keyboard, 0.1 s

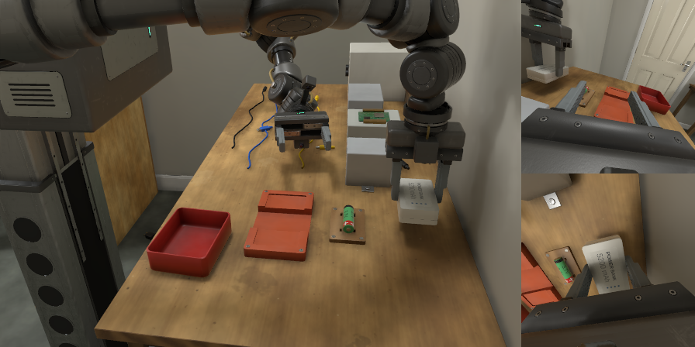R 243 388 637, 1 100 0, 98 -1 -21, 57. L 69 354 776, -1 -1 -100, -100 0 1, 76. Base. Camera 1308, -2 47 88, 100 4 0

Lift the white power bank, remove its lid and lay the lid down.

R> a16 r14 w14 q1 x9
